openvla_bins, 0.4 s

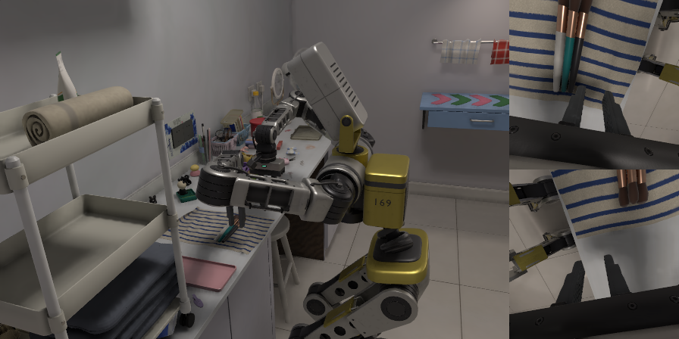R 47 79 1519, 6 93 37, -92 -10 39, 30. L -56 166 1382, 6 92 38, 91 11 -40, 26. Base. Camera 1492, -6 -93 -37

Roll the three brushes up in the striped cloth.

129 151 109 129 131 129 70 141 141 96 128 129 129 67 128 128 128
